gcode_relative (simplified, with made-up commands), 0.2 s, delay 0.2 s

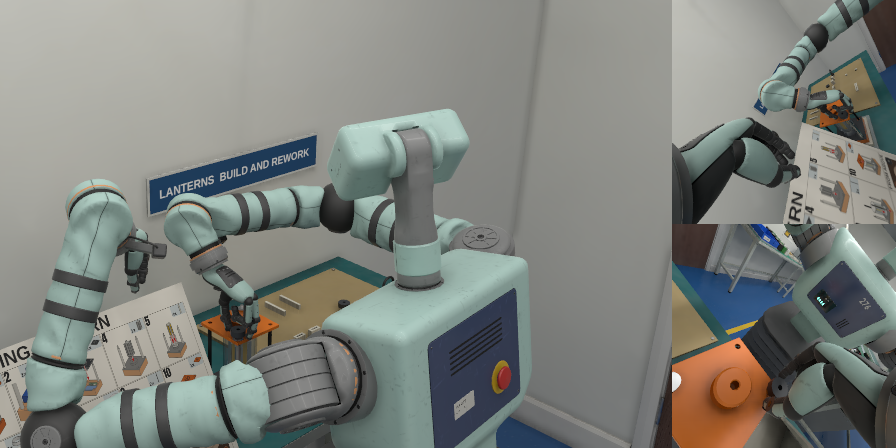R 407 2 170, 0 0 -100, -100 -9 0, 18, tips 13 18 104, 13 61 106, 5 37 59. L 426 200 323, 10 -14 -99, -58 80 -17, 9, tips 13 -29 105, 18 -50 105, 4 -50 106. Base. Camera -573 1013 957, 57 -73 -39, -78 -63 5

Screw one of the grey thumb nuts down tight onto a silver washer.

T1 G91 G1 X-0.4 Y0.1 Z0.9 A-0.3 B0.2 C23.6 S18.9
T2 G91 G1 X0.0 Y0.0 Z0.0 A0.0 B0.0 C0.0 S8.4
